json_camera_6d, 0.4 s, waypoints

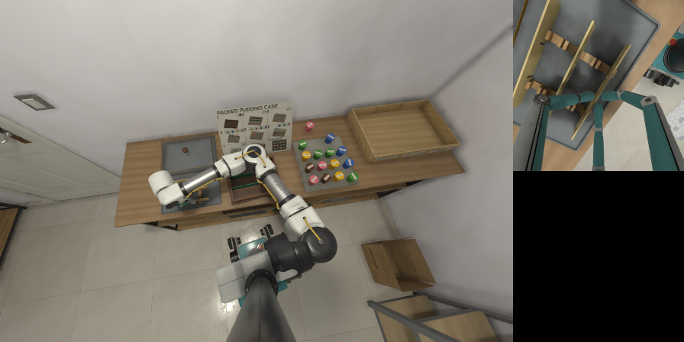R -358 161 941, 0 39 92, 18 90 -39, 13, tips 0 -14 198, 11 6 199, -11 6 198. Base. Camera 980, 0 -40 -92
{"arm": {"position": [-0.358, 0.161, 0.941], "rotation": [0.983, -0.168, 0.070, 0.182, 0.904, -0.388], "gripper": 0.013, "thumb": [0.000, -0.014, 0.198], "index": [0.011, 0.006, 0.199], "middle": [-0.011, 0.006, 0.198]}, "base": [0.000, 0.000, 0.000]}

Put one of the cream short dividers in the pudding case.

{"arm": {"position": [-0.358, 0.165, 0.950], "rotation": [0.983, -0.167, 0.074, 0.182, 0.905, -0.385], "gripper": 0.004, "thumb": [0.000, -0.012, 0.198], "index": [0.009, 0.005, 0.198], "middle": [-0.007, 0.004, 0.198]}, "base": [0.000, 0.000, 0.000]}
